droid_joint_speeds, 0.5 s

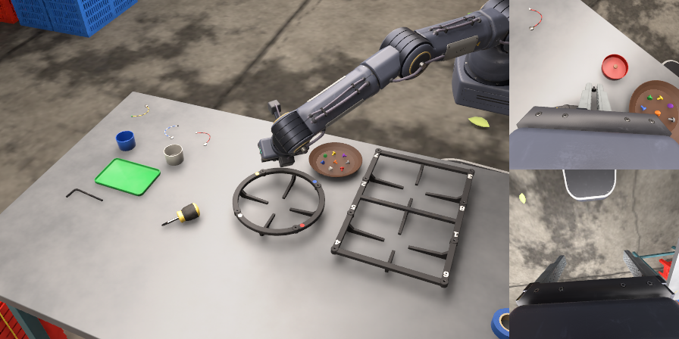R joints -43 33 -10 75 -11 84 36, 446 6 319, 0 0 -100, 0 100 0, 110. L joints 59 66 -4 22 30 87 67, 470 655 40, 41 -45 -79, -74 -67 0, 9. Torso joints 513. Camera -29 1546 910, 40 -63 -67, -87 -49 -7

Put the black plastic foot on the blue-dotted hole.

[0.00, 0.00, 0.00, 0.00, 0.00, 0.00, 0.00, 0.00, 0.00, -0.01, 0.00, 0.00, 0.00, 0.01, 0.00, 0.94, 0.000]
